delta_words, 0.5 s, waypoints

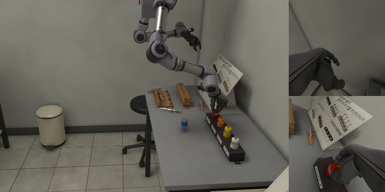R 415 736 1419, 0 100 1, 73 -1 68, 23, tips 15 28 124, 22 67 125, 5 66 125, -12 42 56, -28 39 51. L 421 573 2145, 39 88 -27, -57 0 -82, 28, tips 15 -17 125, 23 -76 126, 5 -43 74, -11 -40 66, -27 -38 59. Base. Camera 826, 1 42 91, 100 -1 0

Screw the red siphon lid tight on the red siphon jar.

R left 6 down 2 near 1 tipnear 1 cw 49 close 15t503531487i499482494m500483492r500502500l500500500 L near 1 close 1t500500500i500500500m500500499r500500500l500500500 B500500500
